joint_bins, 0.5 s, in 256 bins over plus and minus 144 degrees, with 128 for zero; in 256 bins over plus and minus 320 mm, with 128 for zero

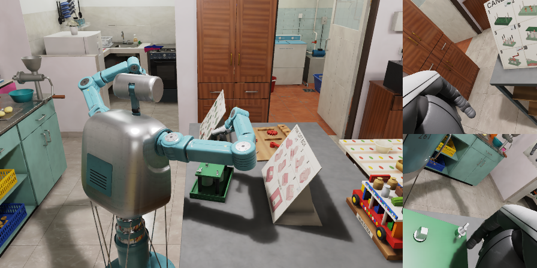R joints 120 81 -94 123 125 -73 -44, 379 -264 144, 0 0 -100, 8 100 0, 27, tips 15 17 124, 15 74 125, 6 43 74. L joints 148 66 -104 109 92 -84 41, 498 327 283, 0 0 -100, -100 1 0, 15, tips 15 -25 124, 15 -68 125, 6 -44 74. Torso joints 225. Base. Camera -773 -1082 854, 71 57 -41, 63 -78 -1

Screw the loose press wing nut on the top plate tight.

129 123 124 121 129 129 125 60 128 128 128 128 128 128 128 128 128 128 128 128 128 128 128 128 41 128 128 128 128 128 128 128 128 128 128 128 128 128
